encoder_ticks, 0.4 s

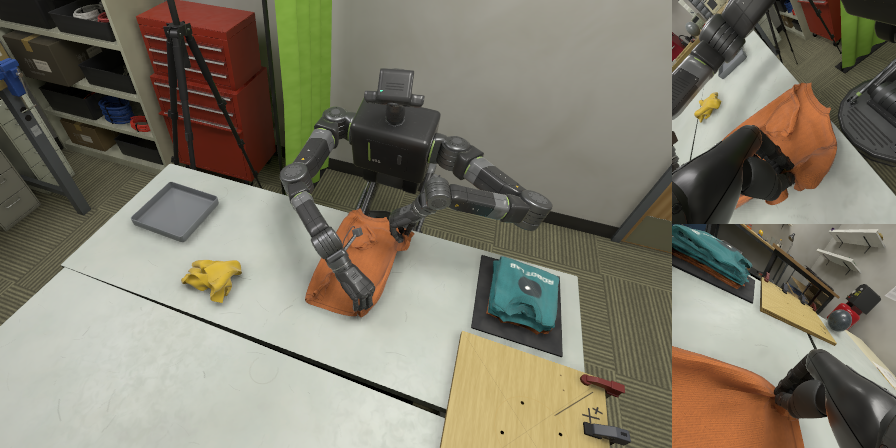R joints 101 3 -77 51 100 -54 -26, 672 120 37, 0 18 -98, 38 91 16, 0, tips 14 43 124, 20 51 126, 3 51 126, -12 47 122, -27 49 110. L joints 108 57 -74 124 106 -77 -17, 412 154 86, 0 17 -99, -8 98 17, 0, tips 14 -37 125, 22 -50 125, 4 -49 125, -13 -47 122, -28 -49 109. Torso joints 103. Base. Camera 1280 261 1026, -63 -25 -73, -39 92 2
3199,2086,1168,2633,3181,1437,1751,0,14,43,124,20,51,126,3,51,126,-12,47,122,-27,49,110,3272,2701,1208,3464,3259,1171,1853,0,14,-37,125,22,-50,125,4,-49,125,-13,-47,122,-28,-49,109,103,0,0,2048

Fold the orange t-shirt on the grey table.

3192,2097,1177,2645,3186,1445,1747,0,19,74,109,19,32,117,5,41,121,-12,47,122,-27,49,110,3287,2678,1206,3459,3260,1159,1872,0,19,-70,109,18,-31,116,5,-41,120,-13,-47,122,-28,-50,109,103,0,0,2048
